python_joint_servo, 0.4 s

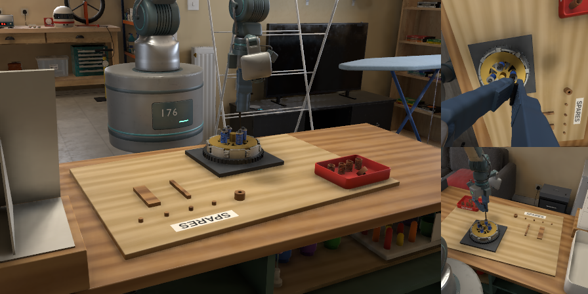R joints -5 31 113 -3 36 123, 524 39 169, -1 -3 -100, 90 -43 1, 4. Torso joints 249. Base. Camera 1462 -563 431, -82 47 -32, 49 87 1
arm.servo_j([-0.093, 0.546, 1.975, -0.049, 0.629, 2.144])
arm.gripper.move(0.004)
torso.move(0.249)
base.move(0.000, 0.000, 0.000)

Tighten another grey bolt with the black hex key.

arm.servo_j([-0.095, 0.528, 2.014, -0.053, 0.581, 1.244])
arm.gripper.move(0.000)
